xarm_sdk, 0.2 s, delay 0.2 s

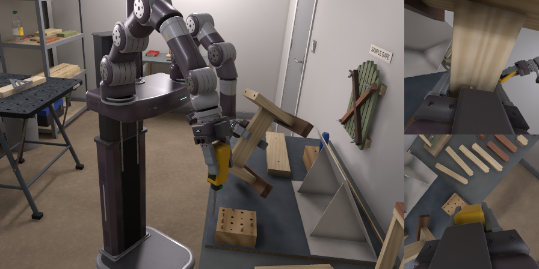R 588 -320 1137, 39 -6 -92, -15 -99 0, 46. L 522 16 1074, 84 -53 10, -49 -68 55, 74. Base. Camera 983 -997 1572, -51 76 -41, 81 58 6
right.set_servo_cartesian([587.7, -319.8, 1137.3, -179.8, -23.1, -8.7])
right.set_gripper_position(416)
left.set_servo_cartesian([522.4, 16.2, 1074.4, 79.9, -55.9, 66.3])
left.set_gripper_position(671)
base.move(0.0, 0.0, 0.0)

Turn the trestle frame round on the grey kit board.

right.set_servo_cartesian([586.8, -319.7, 1138.6, -179.8, -23.1, -8.7])
right.set_gripper_position(328)
left.set_servo_cartesian([518.6, 1.5, 1062.8, 85.6, -35.3, 49.3])
left.set_gripper_position(579)
